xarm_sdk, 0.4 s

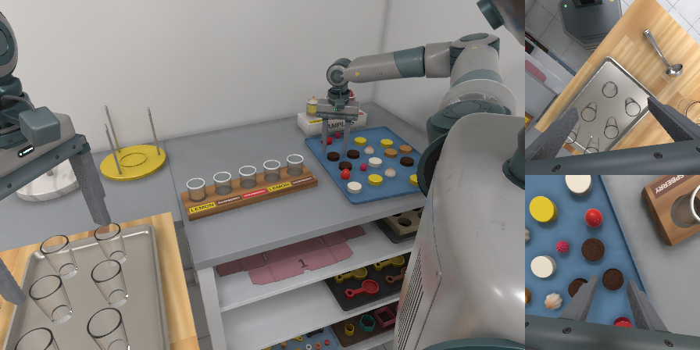R 359 -729 42, 0 0 -100, 100 9 0, 54. L 552 112 315, 0 0 -100, 0 100 0, 128. Base. Camera 182 308 637, 33 -76 -56, -93 -37 -4
right.set_servo_cartesian([359.2, -728.6, 42.2, -179.8, 0.0, 95.2])
right.set_gripper_position(359)
left.set_servo_cartesian([551.7, 112.1, 314.5, 180.0, -0.1, -180.0])
left.set_gripper_position(850)
base.move(0.0, 0.0, 0.0)

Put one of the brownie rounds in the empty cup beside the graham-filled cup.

right.set_servo_cartesian([359.1, -728.2, 34.2, -179.9, 0.2, 95.2])
left.set_servo_cartesian([551.1, 112.2, 314.8, 180.0, 0.0, -180.0])
